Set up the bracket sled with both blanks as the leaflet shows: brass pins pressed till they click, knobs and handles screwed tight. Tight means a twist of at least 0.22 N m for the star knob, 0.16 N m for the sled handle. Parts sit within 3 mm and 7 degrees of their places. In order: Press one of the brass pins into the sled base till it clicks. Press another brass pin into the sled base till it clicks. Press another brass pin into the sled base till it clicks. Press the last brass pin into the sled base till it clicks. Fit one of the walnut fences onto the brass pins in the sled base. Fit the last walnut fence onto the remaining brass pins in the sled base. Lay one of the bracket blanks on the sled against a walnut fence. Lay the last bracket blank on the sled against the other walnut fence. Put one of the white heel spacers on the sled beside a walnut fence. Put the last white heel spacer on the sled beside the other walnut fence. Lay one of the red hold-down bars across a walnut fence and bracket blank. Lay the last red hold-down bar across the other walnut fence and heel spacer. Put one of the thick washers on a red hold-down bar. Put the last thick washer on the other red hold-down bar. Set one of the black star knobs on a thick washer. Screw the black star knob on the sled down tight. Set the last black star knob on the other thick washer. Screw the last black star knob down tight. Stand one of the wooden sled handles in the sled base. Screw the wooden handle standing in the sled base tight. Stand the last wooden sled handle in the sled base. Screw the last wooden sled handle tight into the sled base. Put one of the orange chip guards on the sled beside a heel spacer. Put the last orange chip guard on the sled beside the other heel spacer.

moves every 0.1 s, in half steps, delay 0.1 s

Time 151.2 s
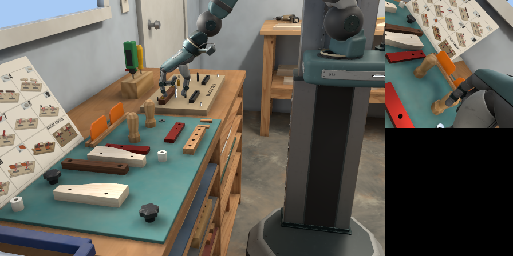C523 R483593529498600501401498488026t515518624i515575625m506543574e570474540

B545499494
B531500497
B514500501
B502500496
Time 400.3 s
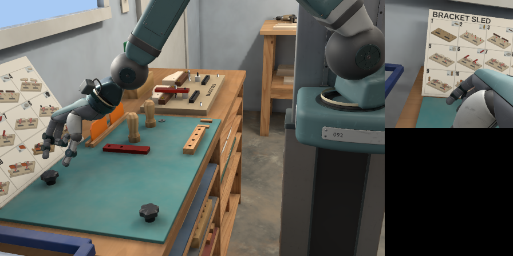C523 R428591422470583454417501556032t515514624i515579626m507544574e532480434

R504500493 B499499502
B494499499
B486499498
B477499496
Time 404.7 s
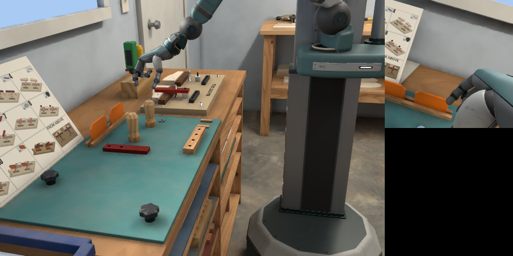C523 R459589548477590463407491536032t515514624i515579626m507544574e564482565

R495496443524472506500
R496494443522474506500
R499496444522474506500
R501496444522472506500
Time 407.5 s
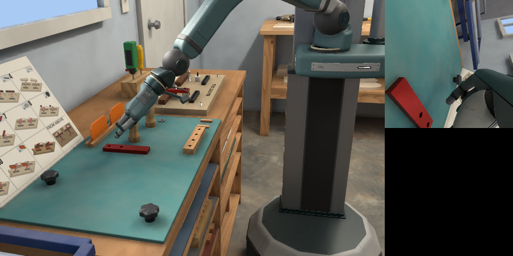C523 R451608489443579524462500408032t516514624i515579626m507544574e555505535

R514526484
hold
hold
R514500482
R514504482
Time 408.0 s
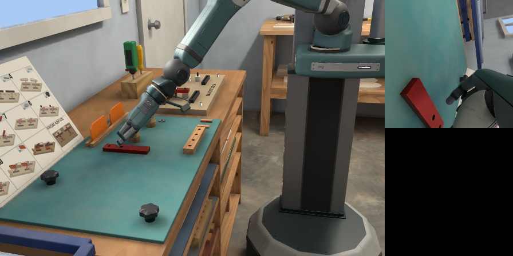C523 R451612490443579523462500408032t516514624i515579626m507544574e553509534

R512516482501502498500
R512528482499504496500
R512532482499506496500
R512526482499506496500
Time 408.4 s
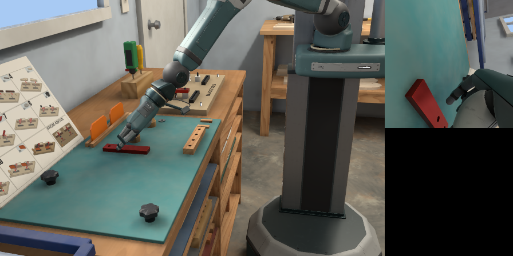C523 R451615489444580524461500408032t516514624i515579626m507544574e552512534

hold
R514504484
hold
R512502482
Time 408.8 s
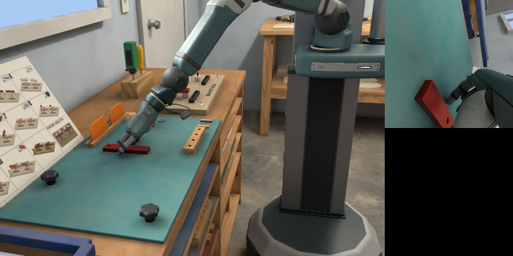C523 R451619489447581524459500409033t515514624i515579626m507544574e551514534

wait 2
R514502482
hold
Ri500500499
Rt500505500i500495499
R512500482i500495500
R512500482i500495500
Rt501504500i500496500
Rt501504500i500495500
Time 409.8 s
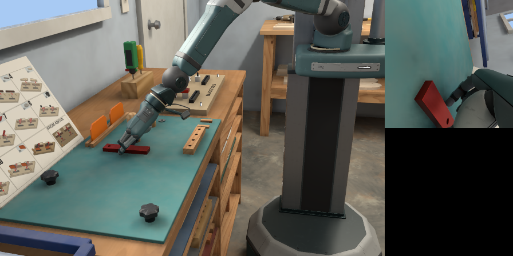C523 R451619489447581524459500409027t514518624i515575625m507544574e551514534

hold
Rt500504500i500496500
Rt500504500i500496500
Rt500504500i500496500
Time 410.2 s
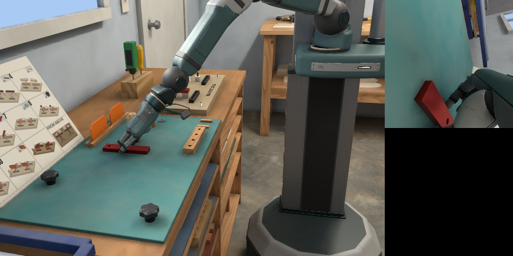C523 R451619489447581524459500409021t515521624i515570625m507544574e551514534

Rt500504500i500496500
Rt501505500i500501500
Rt501503499i501497499
Rt501506498i501493498m500500498
Rt501506498i501491498m500500497
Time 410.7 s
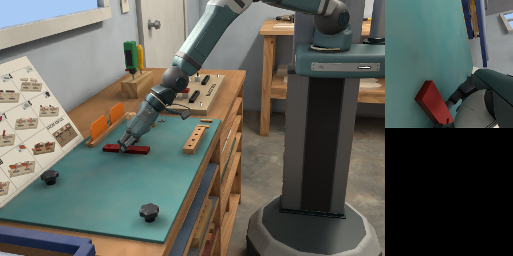C523 R451619489447581524459500409017t515525625i515568625m507544574e551514534

hold
Rt501507499i501493499m500500497
Rm500500497
Rm500500497
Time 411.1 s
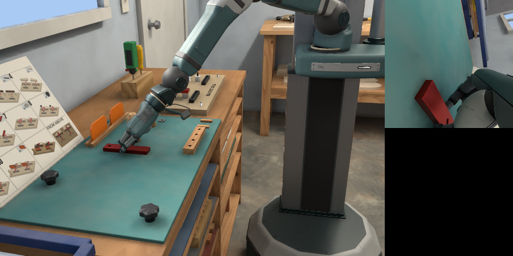C523 R451619489447581524459500409016t515525624i515566625m507544570e551514533

hold
R512502482502502499500m500500497
R513500480495508491500
R514498475491518484500
R515498473490522478500m500500497
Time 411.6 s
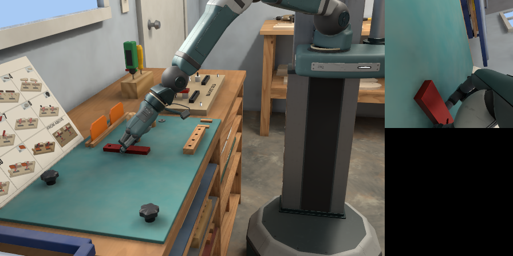C523 R451619489448582524458500409016t515524624i516566625m507544567e551514533

R517498470489524476500
R517498470488524479500
R515498471488526480500
R517500470486528481500
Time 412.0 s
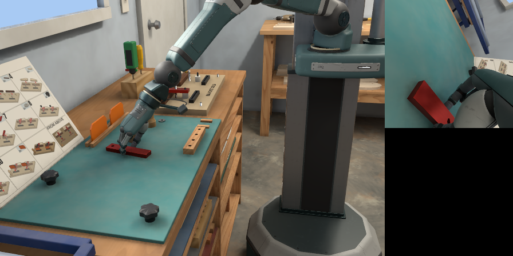C523 R452619486469593521443500418016t515525624i516566625m507544564e551516533

R519500470485528483500
R519500472486528485500
R519500472486530485500
R519500472484530486500
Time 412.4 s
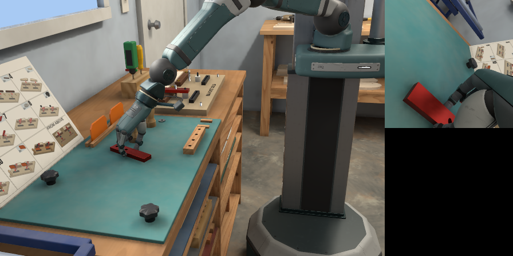C523 R454619483484598515429499429015t515525624i516566625m507544563e550518532

R519500472484530488500
R519500472485528490500
R521500471483530490500
R523500471481530491500
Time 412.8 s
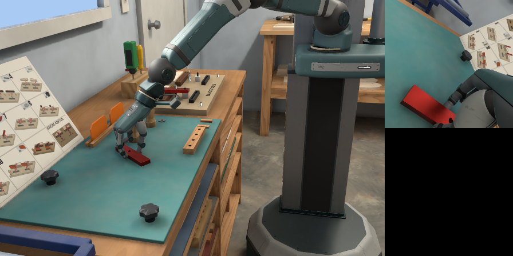C523 R456619480499600502414500448015t515525624i516566625m507544563e550518532

R522502473481530493500
R522502473481528493500
R523502473479528493500
R523502473478528496500
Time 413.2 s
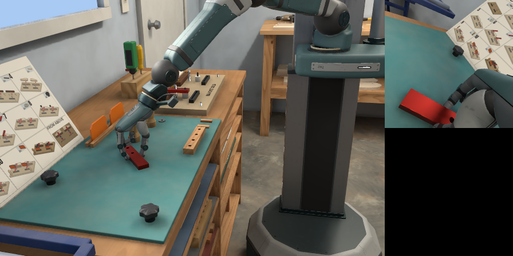C523 R458619477505599485405500468015t515525624i516566625m507544563e551517531

R522502475478528496500
R522502475476528496500
R522504475477528498500t501504500i500496499
R522504475475526501500t501502500i500498499m500500501
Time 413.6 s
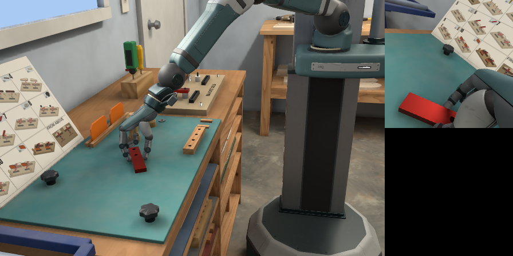C523 R460619474503594467401500488015t515525624i516566625m507544563e552515531

R522504475474524503500m500500503
R522506475474522503500t501503499i501496499
R523506477472522504500t500502499i500497499
R523506477472520504500
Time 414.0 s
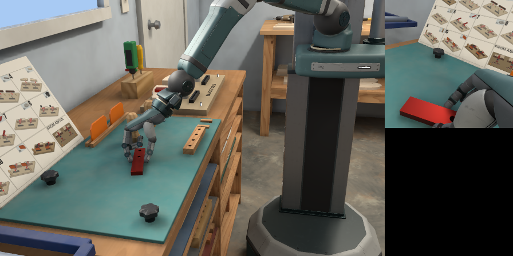C523 R461619471496585448400499506016t515525624i515567625m507544566e553514530

R523506477476518503500t500503499i500496499m499500501
R519504478485512500500i501495499
Rt500505499i501494499m499500500
R514502482501502502500t500504500i501495500m500500499
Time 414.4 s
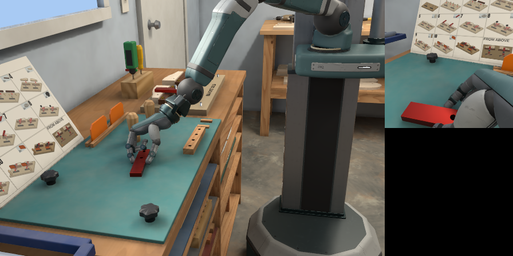C523 R463619470488575434402500518016t515525624i515567625m506544567e553515530

Rt500502500i500497500
Rm500500501
R512502482500502500500t500503500i500496499
R514504484490508503500t500502500i500497499
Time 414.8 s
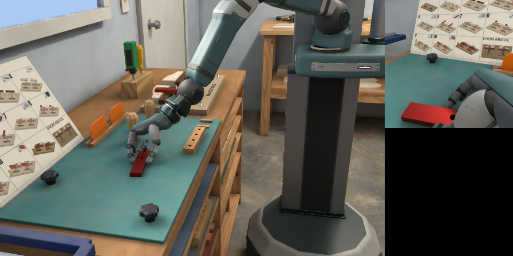C523 R463619469488574434402500518016t515525624i515567625m506544566e553515530

R515506486481512505500
R515506486477514506500
R515506486479512506500
R515506486487508504500t500504499i500495499
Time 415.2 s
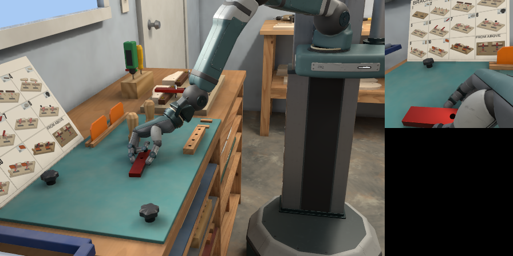C523 R463619469481564425403500525016t515524624i515567625m506544567e552516529

Rt500505499i501494499m500500499
Rt500506499m500500498
Rt500505499
Rt500504499i500496499
Rt500501500i500499500m500500501
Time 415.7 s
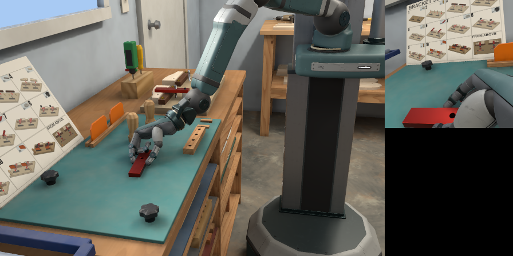C523 R463619470479560423404500527016t516524624i516567625m506544566e552518529

Rt500499500i500501500
Rt500497500i500503500
Rt500495500i500504500
Rt499496500
Ri500503500
Rt499498500
Rt499498500
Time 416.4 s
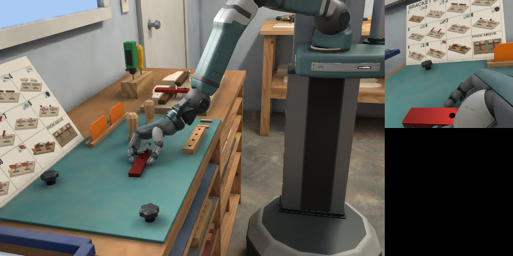C523 R463619470479560423404500527022t516521624i516571625m506544566e552518529

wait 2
R511498480516494498500
R510498476530488496500
R512498476532486495500t498498500
R512498478528486494500
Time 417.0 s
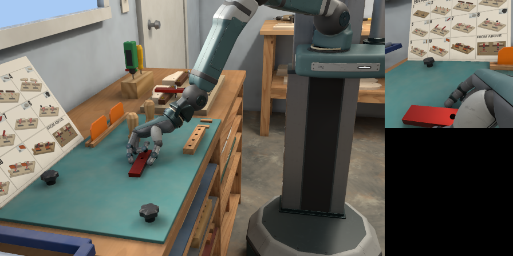C523 R463619469484568429402499522023t516520624i516572625m506544566e552516529

R513500480518492497500t497498500
Rt497499500
Ri500499500
Rt497499500
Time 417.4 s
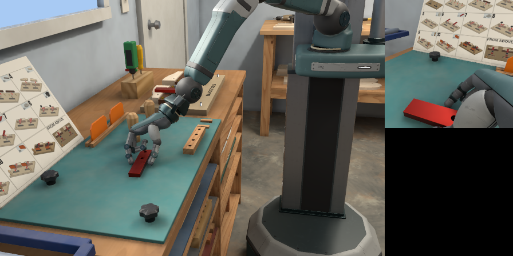C523 R463619469491577437401500515024t516519624i516571625m506544566e553514529

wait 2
Rt496499500i499500500
R514504482
Rt498504500i499496500m500500508
Rt499504500i500495500
Rt500505500
R512504484t500505500i500494500m500500502
Ri500499500
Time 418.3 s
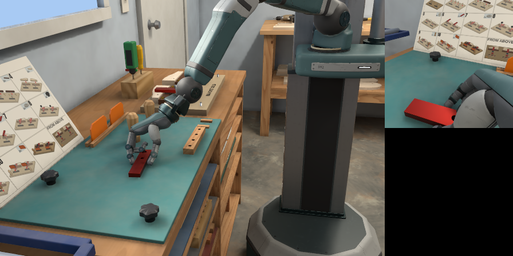C523 R463619469491577437401500515020t516522624i515569626m506544574e553514529

Rt500504500
Ri501494498
Rt500513497i502484496m500500498
Rt501522493i503475491m500500497
Rt501525492i504474491m500500497
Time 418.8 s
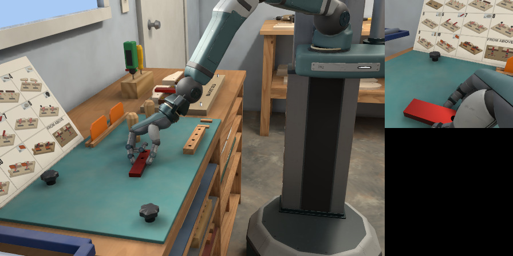C523 R463619469491577437401500515015t516525624i516566625m506543574e553514529

R512502482t501526492m500500497
Rm500500497
Rt501525492i501475490m500500497
Rm500500497
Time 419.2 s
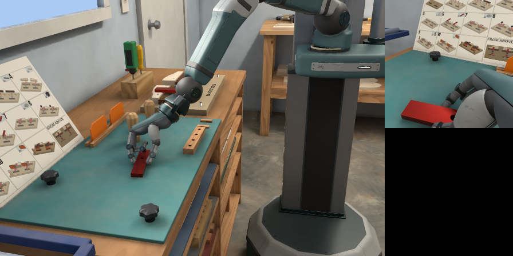C523 R463619469491577437401500515013t516526624i519564626m506544570e553514529

hold
R514496484t503525492m500500497
R517466487
R517428493t502523493i504478492m500500497
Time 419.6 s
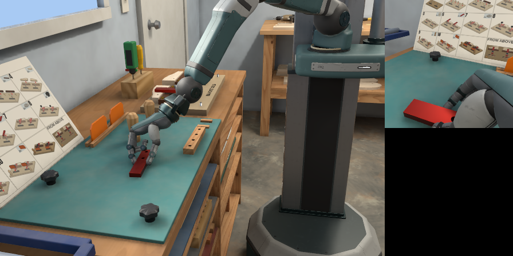C523 R463619469491577437401500515013t516526624i515564625m506544567e553514529

R525408508501504502500t502524492i504477491
R534404517500506500500t502526491i504476490m500501498
R540406524500506500500
R544410529502506501500m500501499
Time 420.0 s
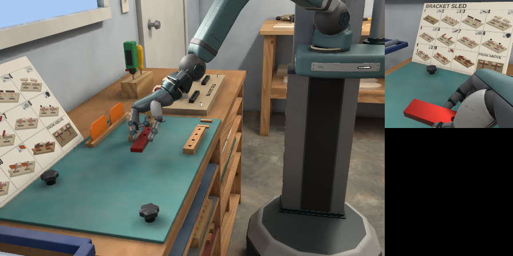C523 R466601474489577437401500517013t516526624i515564625m506544564e559499534

R550418538502506501500
R559430546500508500500
R567452554500510500500
R573474561502510499500
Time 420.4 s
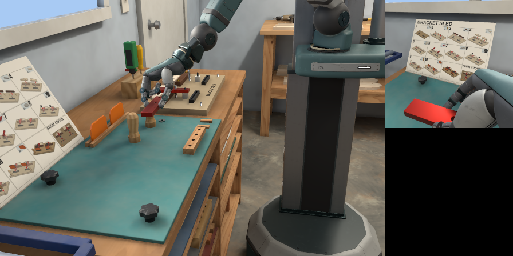C523 R474583486486577437402499521014t516526624i515565625m506545563e571482544

R576490562502510499500
R577500559500510500500
R575508552500510500500
R566510542502508499500
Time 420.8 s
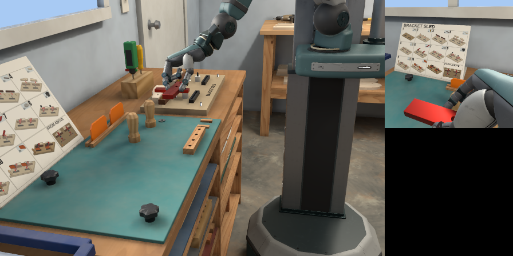C523 R488579504482576438404500527014t516526624i515565625m506545563e581472552

R556510528502508499500
R542510515
R524508497502504499500
R510506485
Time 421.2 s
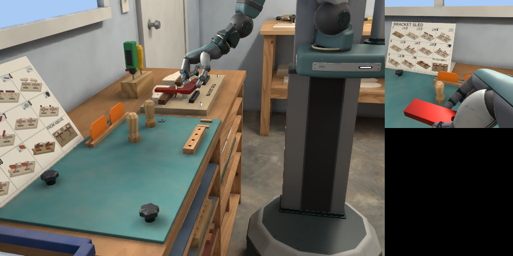C523 R499581516479576439405500532014t516526624i515565625m506545563e586468557

R504506478
hold
hold
B505500500
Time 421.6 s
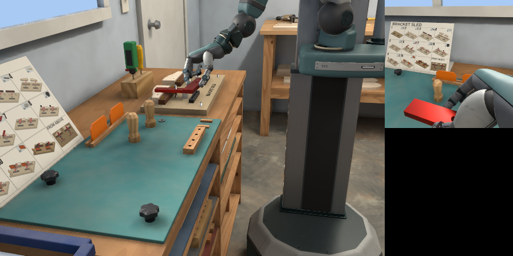C523 R500581516479576439405500532014t516526624i515565625m506545563e585469556

B514500500
B523500500
B533500500
Rt501525492 B542500500
